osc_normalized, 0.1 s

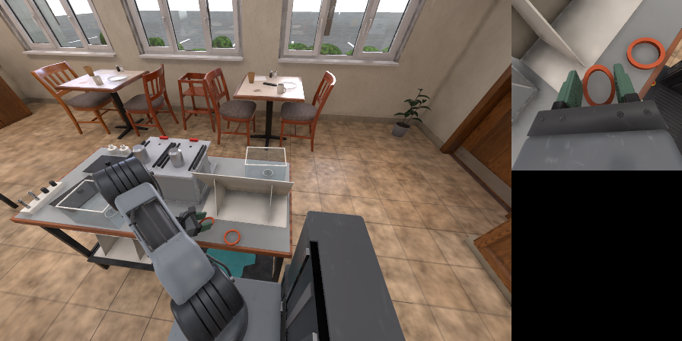R 223 -337 807, -67 -58 -47, -65 76 -1, 51. Base. Head -83 43. Camera -50 84 1529, 9 -73 -68, -99 -12 0

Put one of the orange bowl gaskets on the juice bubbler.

[0.108, -0.049, 0.118, 0.000, -0.004, 0.066, -0.06, 0.000, 0.000, 0.000, 0.000, 0.000]
